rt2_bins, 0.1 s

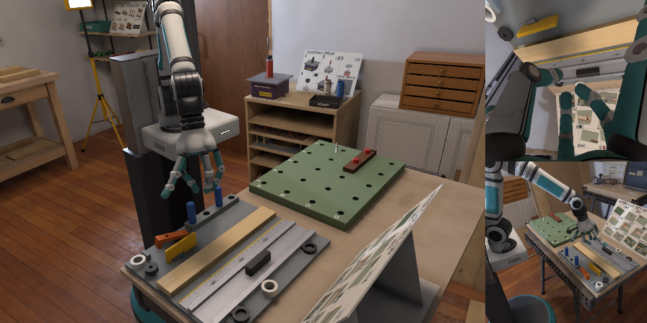R 508 -241 1052, 31 -16 -94, 88 41 22, 26, tips 0 -21 147, 111 -36 131, 12 17 146, -12 17 146, -109 -35 133. Base. Camera 1155 -700 1523, -65 60 -46, 70 72 -5

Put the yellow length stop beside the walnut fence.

0 124 114 116 138 142 114 214 128 128 128 128 128 128 128 128 128 128 128 128 128 128 128 128 128 128
